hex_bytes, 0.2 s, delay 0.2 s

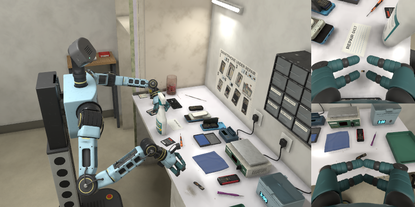R 136 936 1009, 74 66 13, 18 0 -98, 0, tips 19 -6 109, 19 7 109, -19 7 109, -19 -6 108. L 63 1042 1656, 37 76 -54, -82 0 -57, 12, tips 19 14 109, 19 -14 109, -19 -14 109, -19 14 109. Base. Camera 1087, 0 50 87, 100 0 0

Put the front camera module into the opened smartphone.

800800800800800800FFF800800800800800800800800800800800800800800800800800800E4B800800800800800800800800800800800800800800800
